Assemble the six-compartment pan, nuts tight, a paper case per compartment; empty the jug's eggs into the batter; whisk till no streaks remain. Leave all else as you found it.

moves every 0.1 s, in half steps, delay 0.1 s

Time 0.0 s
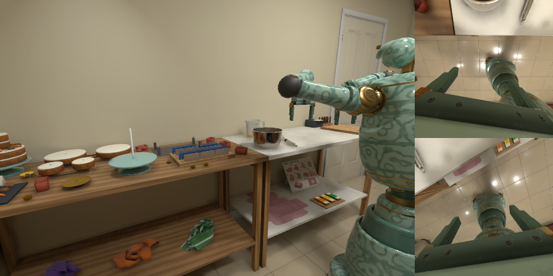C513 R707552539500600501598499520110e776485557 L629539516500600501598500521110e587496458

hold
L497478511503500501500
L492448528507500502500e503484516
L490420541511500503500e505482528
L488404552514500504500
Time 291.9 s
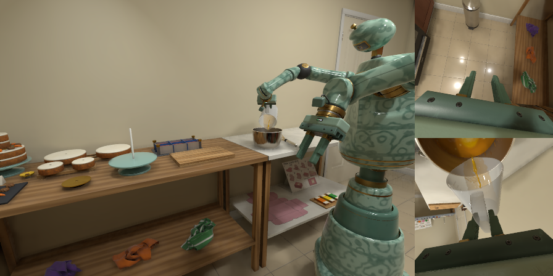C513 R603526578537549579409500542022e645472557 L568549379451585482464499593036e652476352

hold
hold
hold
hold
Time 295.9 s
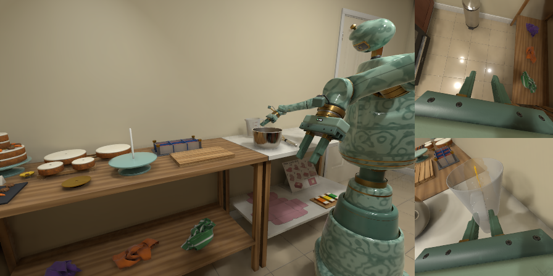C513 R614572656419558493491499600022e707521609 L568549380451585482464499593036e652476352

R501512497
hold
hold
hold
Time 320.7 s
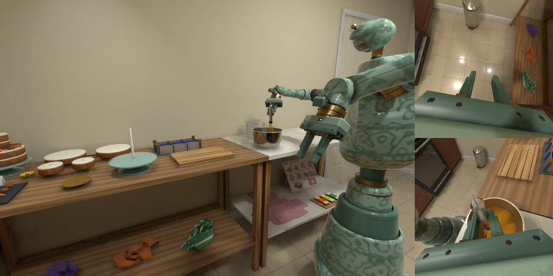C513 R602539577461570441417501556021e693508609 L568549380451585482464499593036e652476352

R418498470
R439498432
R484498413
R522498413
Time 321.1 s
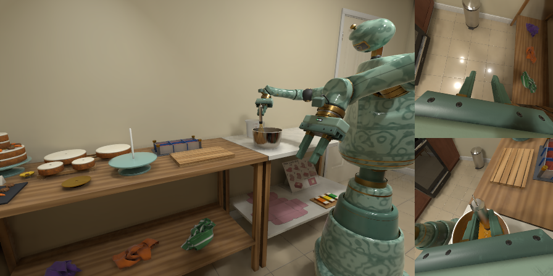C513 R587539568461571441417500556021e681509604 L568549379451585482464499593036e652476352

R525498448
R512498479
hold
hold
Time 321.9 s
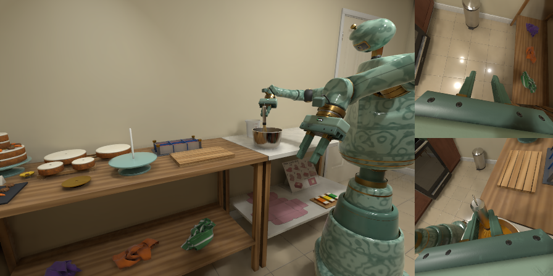C513 R591539559460570441417500556021e682509605 L568549379451585482464499593036e652476352

R585498501
R587496532
R564498565
R517500585e528488510
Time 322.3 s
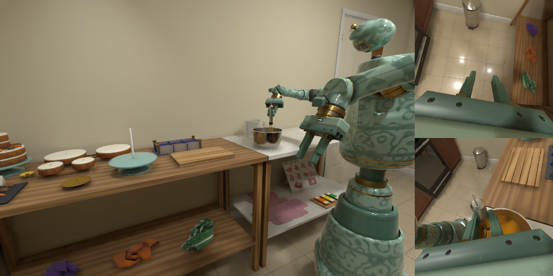C513 R605538563459570442417499556021e699509611 L569549379450585482464499593036e652476352

R471500585
R432500556
R411500519
R417498471
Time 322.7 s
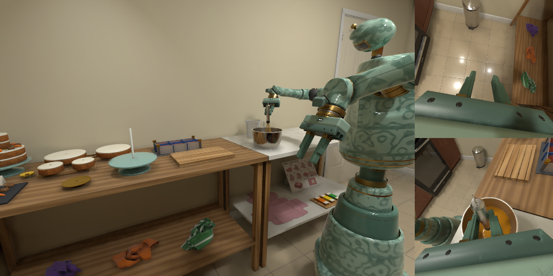C513 R597539578461570440417501555021e688508607 L568549380451585481464499593036e652476352

R438498432
R484498413
R530498412
R570498443e554498529
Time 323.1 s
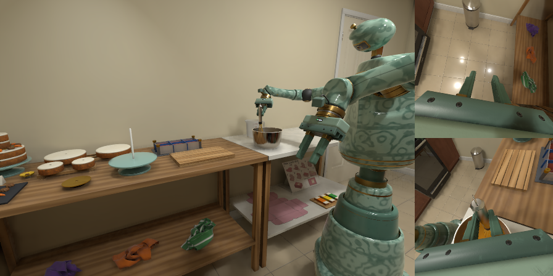C513 R588539563460571442417500556021e682509605 L568549379451585482464499593036e652476352

R590498481e577492536
R585498529
R564498567
R518500587
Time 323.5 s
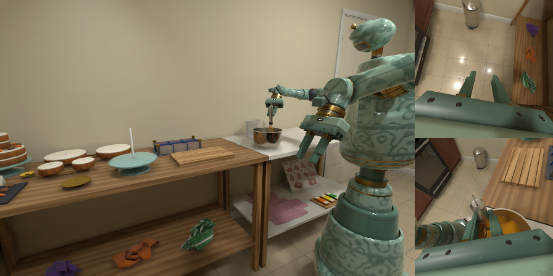C513 R605539563460570442417499556021e699508611 L568549379451585482464499593036e652476352

R471500585
R432500556
R411500519
R417498471
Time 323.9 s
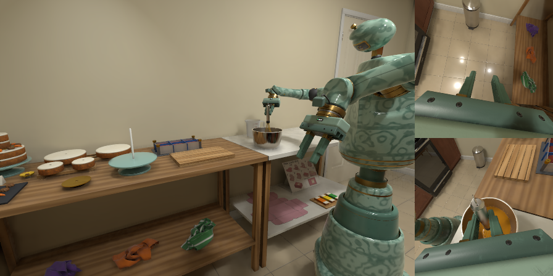C513 R597539578461570440417501555021e688508608 L568549380451585481464499593036e652476352

R439498432
R484498413e482498491
R529498415
R570498443
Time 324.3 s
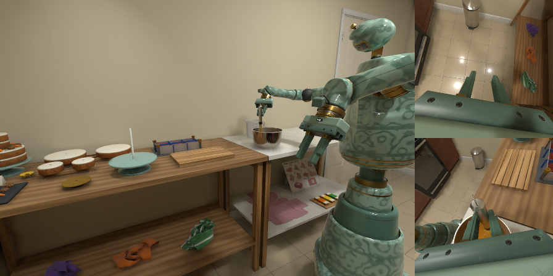C513 R588539563460571442417500556021e682508605 L568549379451585482464499593036e652476352

R592498480
R585498529
R562498568
R518500587
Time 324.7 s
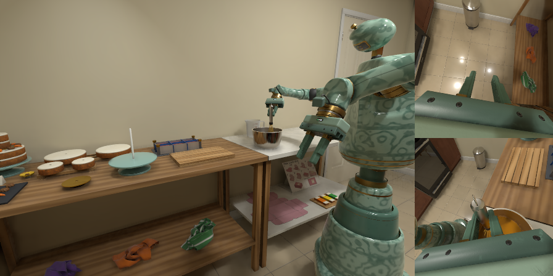C513 R605539563460570442417499556021e699508611 L568549379451585482464499593036e652476352

R472500587
R432500556
R411500519
R417498471e420494468
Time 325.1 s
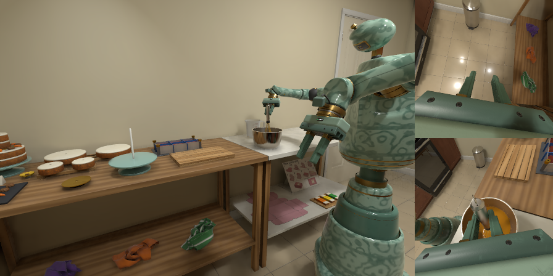C513 R597539578461570440417501555021e688508608 L568549380451585481464499593036e652476352

R439498432e441494473
R484498413
R528496413
R570498443
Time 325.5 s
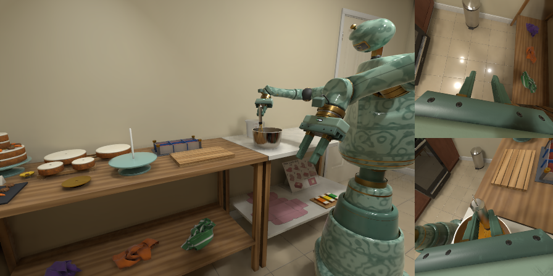C513 R588539563460571442417500556021e682508605 L568549379451585482464499593036e652476352

R591498483
R585498529
R564500567
R518500587
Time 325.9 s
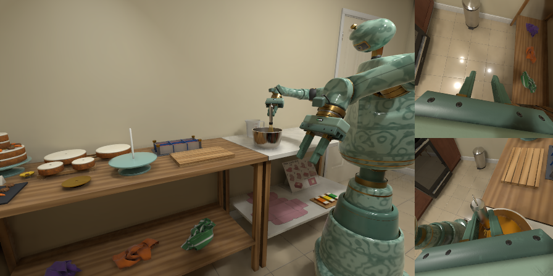C513 R605539563460570442417499556021e699508611 L568549379451585482464499593036e652476352

R472500587
R431500559
R411498519e414494469
R416498469e417492466
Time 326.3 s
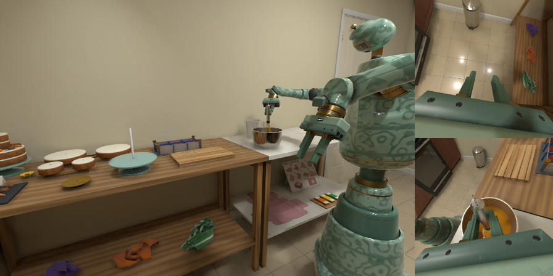C513 R597539578461570440417501555021e688507608 L568549380451585481464499593036e652476352

R439498432
R484498415
R529496415
R570498443
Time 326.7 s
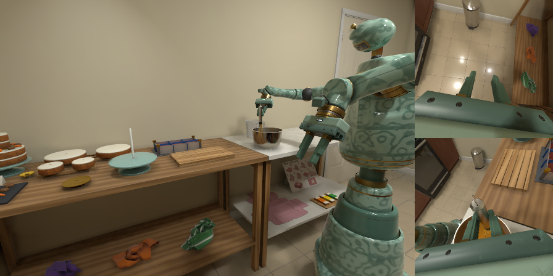C513 R590539561460571442417499556021e682508605 L568549379451585482464499593036e652476352

R591498483
R584498531
R562500568
R518500587
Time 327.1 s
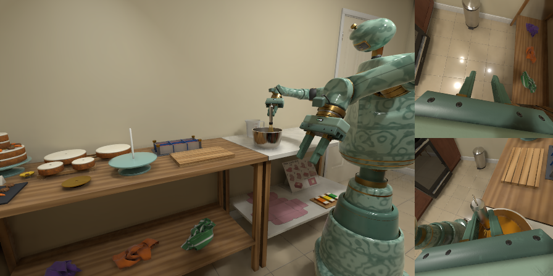C513 R605539563460570442417499556021e699507611 L568549379451585482464499593036e652476352

R475498584e482492497
R442488536e445488487
R434474484
R463454459
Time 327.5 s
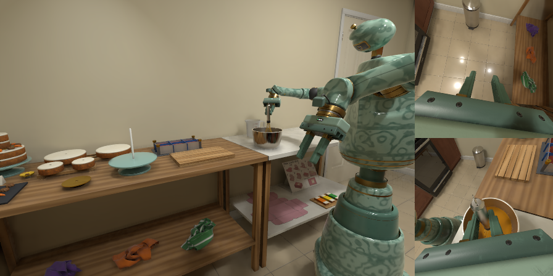C513 R599537575461570441417501555021e690506609 L568549380451585481464499593036e652476352

R499440460
R511432477
R506432494
R501436497
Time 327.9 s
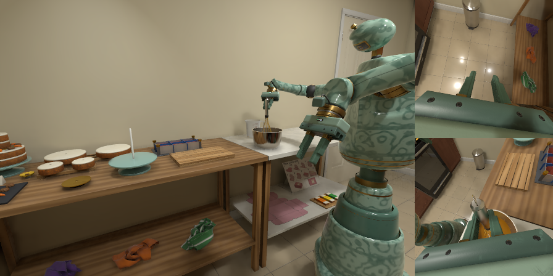C513 R597525568460571442417500556021e689500609 L568549379450585482464499593036e652476352

R499440498
R502452499
R503462501
R500480500
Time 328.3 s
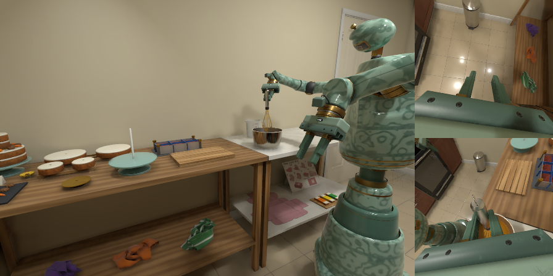C513 R597513568460571441417500556021e687495609 L568549379451585482464499593036e652476352

R500494500
hold
R502498499
R502498499
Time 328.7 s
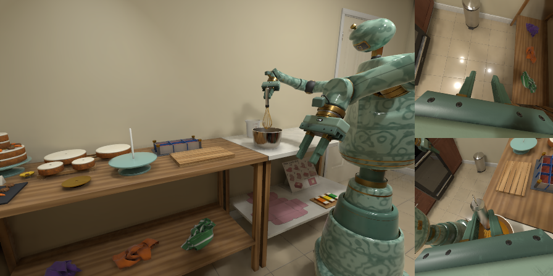C513 R597511568460570441417500556021e687494609 L568549379451585482464499593036e652476352

hold
hold
hold
hold
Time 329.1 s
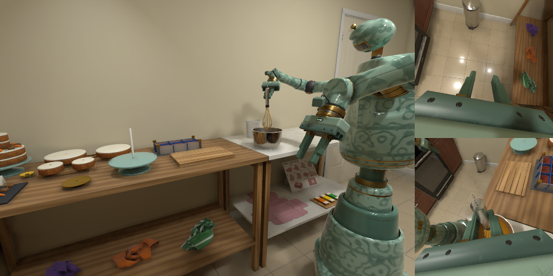C513 R597511568460570441417500556021e687494609 L568549379451585482464499593036e652476352

hold
hold
R516472499507496496500
R537452496516490491500
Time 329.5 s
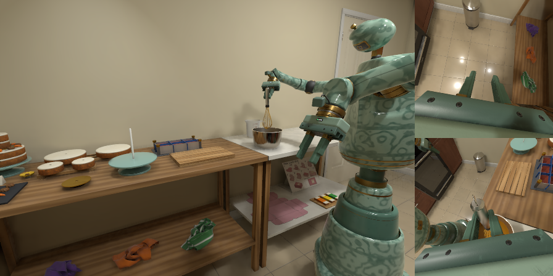C513 R597511568461571442417500556021e687493609 L568549379451585482464499593036e652476352

R571474493532480483500
R599514495549472475500
R608550507554468474500e523464505
R600576515555468475500e528480508
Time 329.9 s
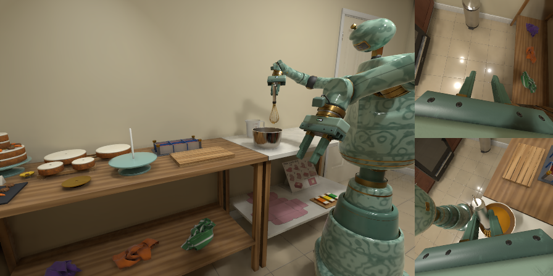C513 R614508567479589459409498542021e691484609 L568549379451585482464499593036e652476352

R584596519550472479500
R568606522546476485500
R561612524544478487500
R554610524546478491500
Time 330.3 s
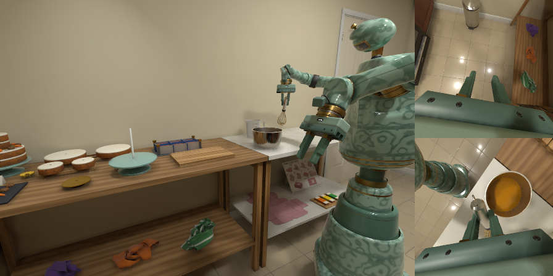C513 R631530572497600493403499522021e694487611 L568549379451585482464499593036e652476352

R549608526548476493500
R545608527551474494500
R539610529554472497500
R532608527557472500500
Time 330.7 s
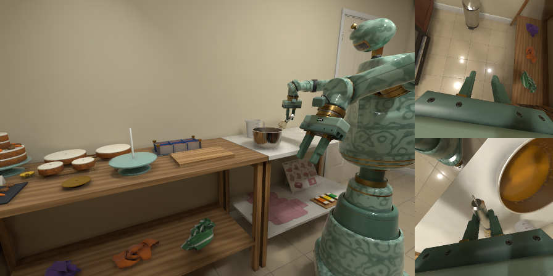C513 R641554578500596530400500503021e692496611 L568549379451585482464499593036e652476352

R526604521556472503500
R518596515550474505500
R509584508534482506500
R505574503516492503500
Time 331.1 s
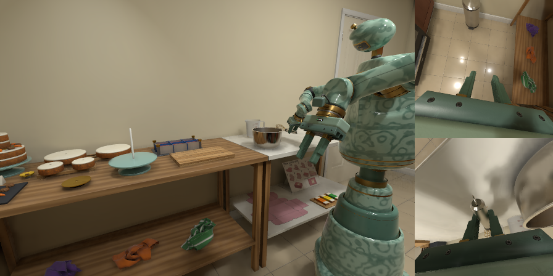C513 R646576582489577562402500483021e685510606 L568549379451585482464499593036e652476352

R503564501
R502554499
R502540499501500502500
R500526500
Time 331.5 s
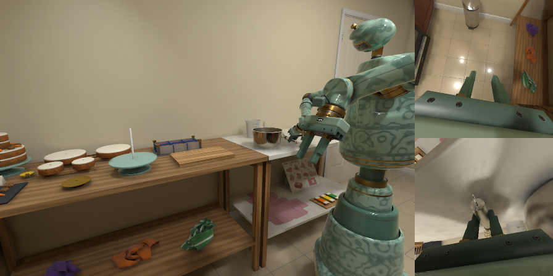C513 R647591582487574566402500481021e684518603 L568549379451585482464499593036e652476352

R500512500
hold
hold
hold
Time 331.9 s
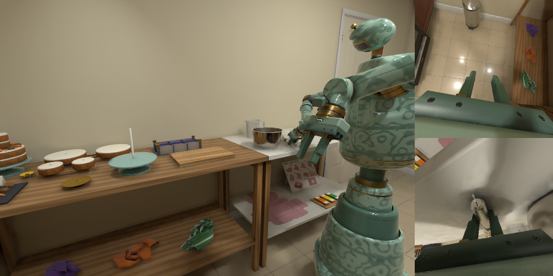C513 R647592582487574566402500480021e684519603 L568549379451585482464499593036e652476352

R500498500500500500529
hold
hold
hold
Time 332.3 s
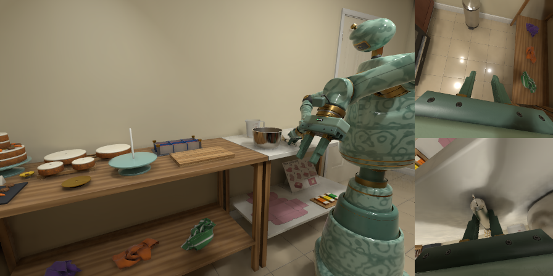C513 R647592582487574566402500480021e684519603 L568549379451585482464499593036e652476352

hold
R502500499
R503496495
R505476477
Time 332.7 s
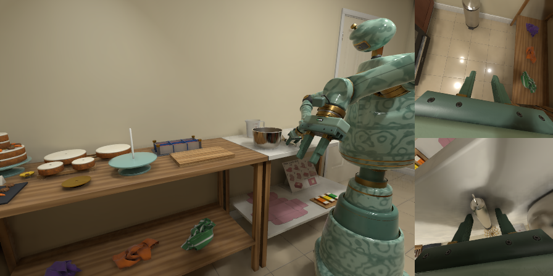C513 R647592582487574566402500480050e684519603 L568549379451585482464499593036e652476352

R510450459
R512434452497508503500
R510428459490520509540
R504428486478542524540
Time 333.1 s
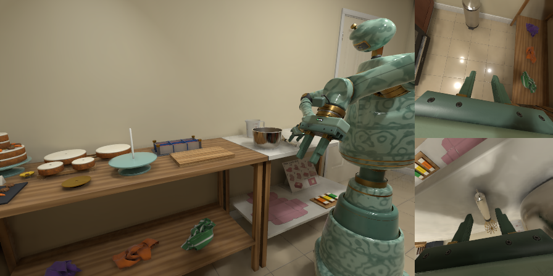C513 R648581573488576564401497484050e677511601 L568549379451585482464499593036e652476352

R500428513468564538540
R496426527462576544517e577452548
R495422529459582547500e593458545
R492418528458584550500
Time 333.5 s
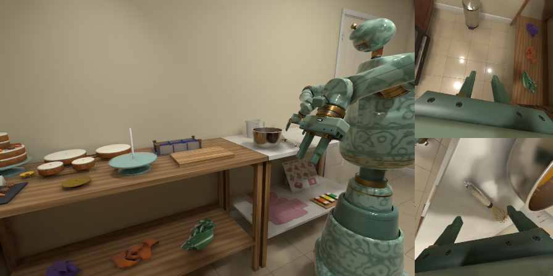C513 R648565576492587549411471536100e692500610 L568549380451585482464499593036e652476352

R490418528458582550500
R489418529458582550500
R487420530459580547500
R488426527462572544500
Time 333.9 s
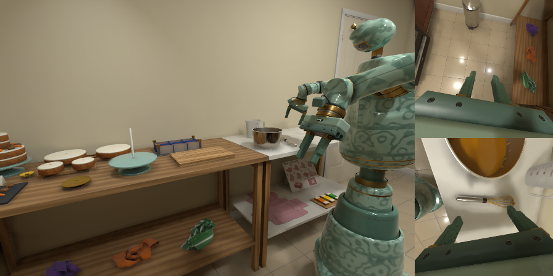C513 R646547582480594527465467588100e713493615 L568549379451585482464499593036e652476352

R489432525466564538500
R492448520474550530500
R494464515484534520500
R496482508492516509500
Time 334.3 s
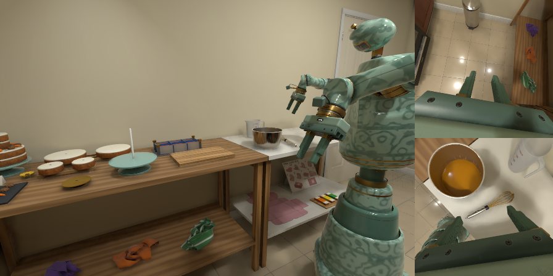C513 R644534587465592518514487598100e725491615 L568549379451585482464499593036e652476352

R499494503497504503500
hold
hold
hold
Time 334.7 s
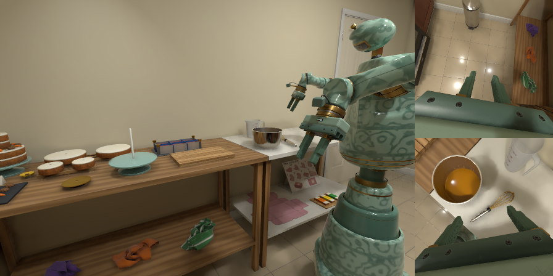C513 R643532588463591517519490598100e725491615 L568549379451585482464499593036e652476352

hold
hold
R500502500
hold
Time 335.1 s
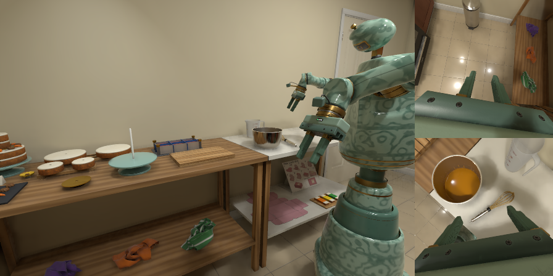C513 R643533588463591517519490598100e725491615 L568549379451585482464499593036e652476352

hold
hold
hold
hold
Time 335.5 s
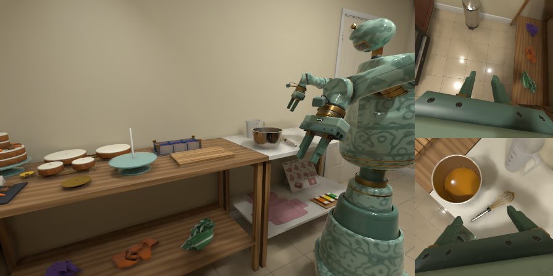C513 R643533588463591517519490598100e725491615 L568549379451585482464499593036e652476352

hold
hold
hold
hold
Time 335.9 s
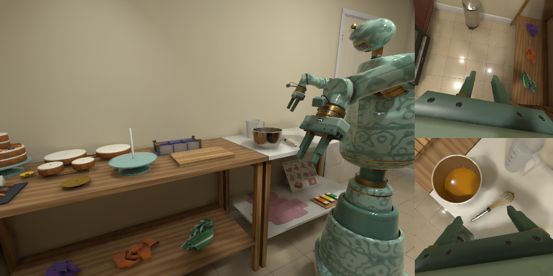C513 R643533588463591517519490598100e725491615 L568549379451585482464499593036e652476352

hold
hold
hold
hold
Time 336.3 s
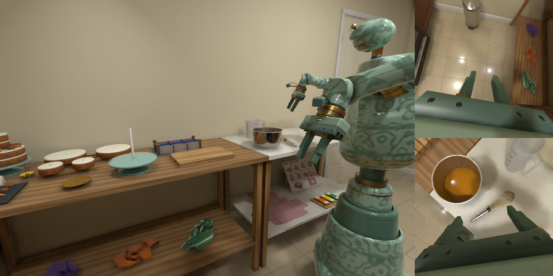C513 R643533588463591517519490598100e725491615 L568549379451585482464499593036e652476352

hold
hold
hold
hold
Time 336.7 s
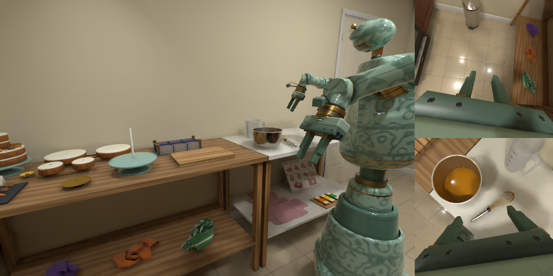C513 R643533588463591517519490598100e725491615 L568549379451585482464499593036e652476352

done
